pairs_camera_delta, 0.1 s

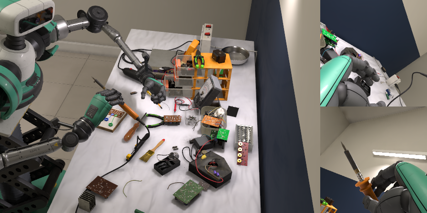R -154 -19 1493, 58 -15 80, 24 -91 -34, 12, tips 22 39 122, 21 69 127, 4 63 127, -12 53 120, -27 57 109. L -42 -34 1765, -35 55 -75, -94 -22 28, 36, tips 15 -22 124, 24 -72 126, 6 -72 125, -10 -40 66, -22 -39 60. Base. Camera 1181, 4 -80 -59

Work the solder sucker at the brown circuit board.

R: position x=+1 y=+0 z=+0 grip=-11 thumb thumb_x=-2 thumb_y=+18 thumb_z=-8 index index_x=-1 index_y=-17 index_z=-5 middle middle_x=+0 middle_y=-4 middle_z=-2 ring ring_x=+0 ring_y=-2 ring_z=-1 | L: position x=+1 y=+1 z=-1 rotation rx=+0.5 ry=-0.3 rz=-0.5 thumb thumb_x=+0 thumb_y=+0 thumb_z=+0 index index_x=+0 index_y=+0 index_z=+0 middle middle_x=+0 middle_y=-1 middle_z=+0 ring ring_x=+0 ring_y=+0 ring_z=+0 little little_x=+0 little_y=+0 little_z=+0
